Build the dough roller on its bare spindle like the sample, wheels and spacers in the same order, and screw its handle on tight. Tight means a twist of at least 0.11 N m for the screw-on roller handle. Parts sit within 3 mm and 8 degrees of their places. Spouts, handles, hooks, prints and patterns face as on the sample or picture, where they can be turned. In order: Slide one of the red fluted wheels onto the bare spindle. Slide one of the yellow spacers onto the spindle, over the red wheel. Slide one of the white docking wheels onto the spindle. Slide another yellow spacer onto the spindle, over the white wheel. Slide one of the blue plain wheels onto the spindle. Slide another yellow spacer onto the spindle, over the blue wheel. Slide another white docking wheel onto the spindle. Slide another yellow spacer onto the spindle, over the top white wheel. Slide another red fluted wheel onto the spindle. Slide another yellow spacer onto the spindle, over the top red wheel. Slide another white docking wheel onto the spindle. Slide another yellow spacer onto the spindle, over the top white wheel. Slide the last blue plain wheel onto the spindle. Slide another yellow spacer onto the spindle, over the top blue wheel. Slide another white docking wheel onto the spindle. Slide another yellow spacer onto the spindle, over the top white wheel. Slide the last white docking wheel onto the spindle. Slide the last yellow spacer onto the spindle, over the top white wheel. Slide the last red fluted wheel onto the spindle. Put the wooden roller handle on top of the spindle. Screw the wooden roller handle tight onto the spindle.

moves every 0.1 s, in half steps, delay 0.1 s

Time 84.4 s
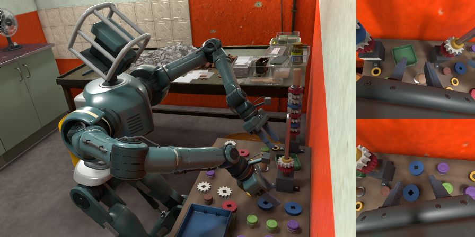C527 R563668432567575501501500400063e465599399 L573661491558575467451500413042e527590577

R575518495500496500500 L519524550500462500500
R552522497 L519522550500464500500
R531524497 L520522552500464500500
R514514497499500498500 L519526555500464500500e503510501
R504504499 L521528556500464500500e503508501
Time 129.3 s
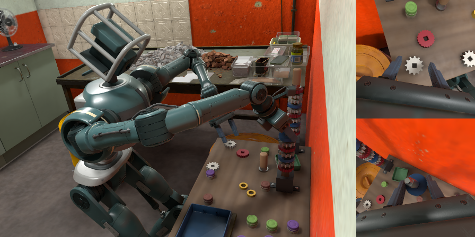C527 R575630460556581519532500405055e476589417 L538677532532587462424500435063e504609623

hold
hold
hold
hold
R478498493e485484484
R456496487501502502500
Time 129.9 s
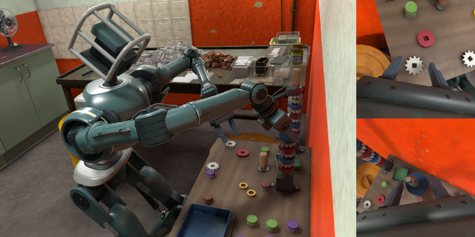C527 R574630460556581519532500405062e475588415 L538677532532587462424500435063e504609623

R440502482500510500500 L500500500
R430520486501516497480
R435538493501524497500
R449550500501532497500
R462554506501534497500
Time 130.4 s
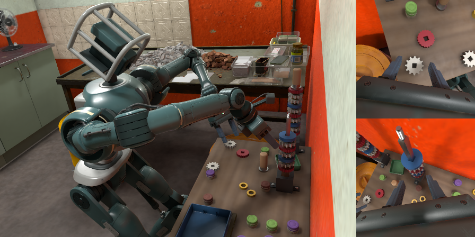C527 R558635457560580510518500402043e465581407 L538677532532587462424500435063e504609623

R469554508499534498500
R471556509499534498500
R474554510500534496500
R476554509500536496500
R475554507499536498500
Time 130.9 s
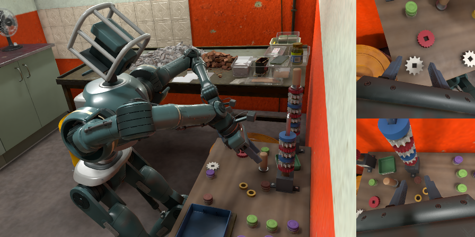C527 R549652459563577489482500402042e469581412 L538677532532587462424500435063e504609623

R474556510499534498500
R474558510499534496500
R474562510497532497500e540528543
R476562509497528497500e538530543
R483552506499520498500e527528530
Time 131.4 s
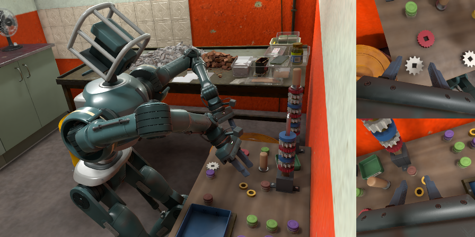C527 R543666462559575471456500410042e479588423 L538677532532587462424500435063e504609623

R489540504499512498500
R494522502
hold
hold
hold
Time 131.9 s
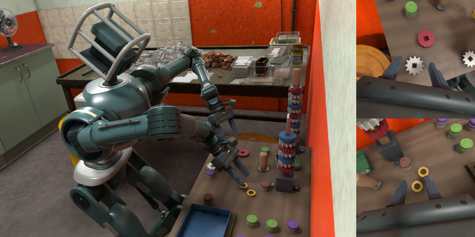C527 R541674463558574466449500414042e482591425 L538677532532587462424500435063e504609623

R501520502
R501540502
R501536502
R499518503
R498508501
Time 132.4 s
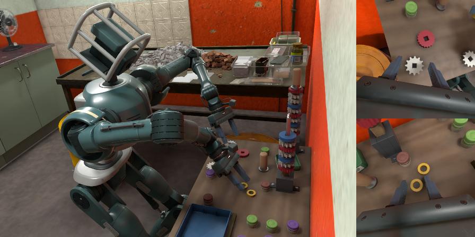C527 R541680463558574466449500414042e484596426 L538677532532587462424500435063e504609623

hold
hold
R500500500500500500482
hold
hold
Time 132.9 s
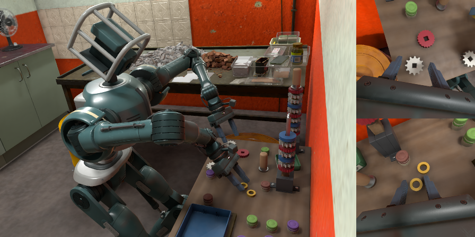C527 R541681463558574466449500414031e484596426 L538677532532587462424500435063e504609623

hold
hold
hold
R500480500500500500495
R502458499
R506436500e483454496
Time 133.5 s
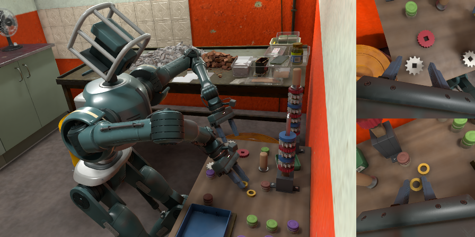C527 R541676463558574466449500414029e482594425 L538677532532587462424500435063e504609623

R513416499
R518402497
R522396496
R525394497500494500500e470450490
R527394498500486500500e467452487
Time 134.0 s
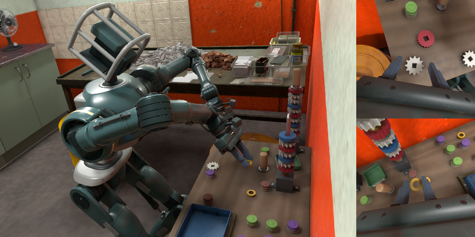C527 R546650462558574467451500413029e475579423 L538677532532587462424500435063e504609623

R527394498500482500500e466462483
R527394498502478499500e465468481
R529394497502476499500
R531396497500476500500
R541400495500478500500
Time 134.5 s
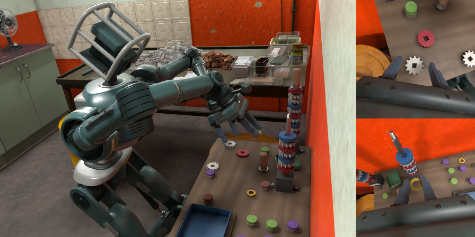C527 R553620462563575480469500405029e467571418 L538677532532587462424500435063e504609623

R555410494499478498500
R570438492499480498500
R579466489499484498500
R570486488499490498500
R550498491
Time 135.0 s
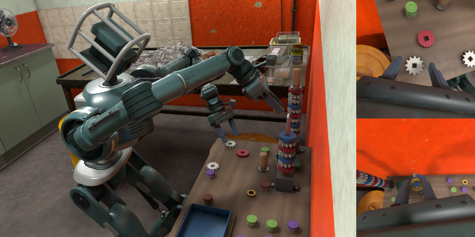C527 R571606459566575490484500401029e472574423 L538677532532587462424500434063e504609623

R525502497
hold
R500500500
hold
L500504500
R503506501 L497522499
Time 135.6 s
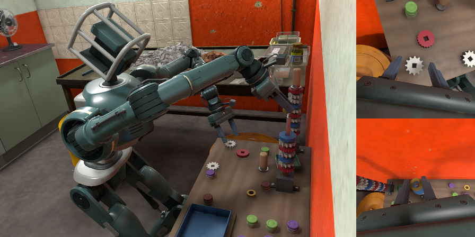C527 R574606458566574490485500401029e474576425 L538677532532587462424500435063e504609623

R507512502 L495540498
R505520502 L497536499
R501522502 L500520500500500500482
R500526500 L500508500
R500534500
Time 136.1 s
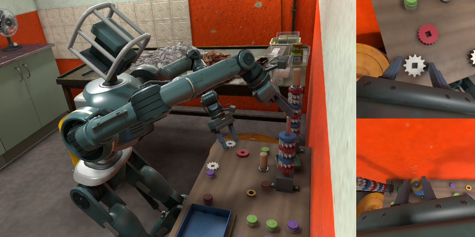C527 R575611459566574490485500401029e475577425 L537684532532587462424500435052e506611622

R500548500 L500500500
R500560500e503514492
R499558498
R497548499 L500500500500500500495
R498534501
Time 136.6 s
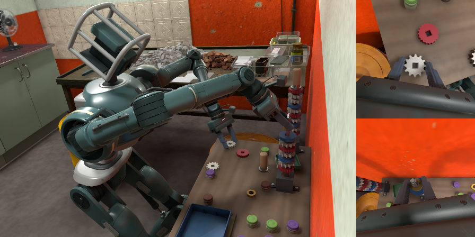C527 R575624459566574490485500401029e476582422 L537684532532587462424500435050e506611622

R500518500501500502514
hold
hold
R500500500
hold
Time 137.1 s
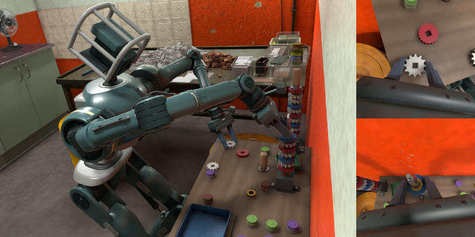C527 R575627459566575490485500401043e477582422 L537684531532587462424500435050e506611622

hold
R478498504 L500482500
R456496504 L501464497
R438502489 L506444487
R433514470501502502500 L513430473500498500500
R450532447 L520424458500496500500
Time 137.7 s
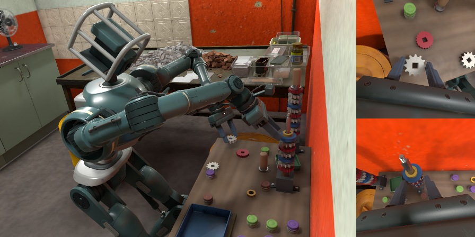C527 R563628456566575490484500401043e469579414 L539672529533587462425500434050e506607621

R471546425500504504500 L527422447500494500500
R487554417e475522456 L531424441500492500500e542446441
R496554416501504504500e476524460 L532426438500490500500
R496554416501506504500 L532428438500490500500
R497556415502506506500 L532428438500490500500
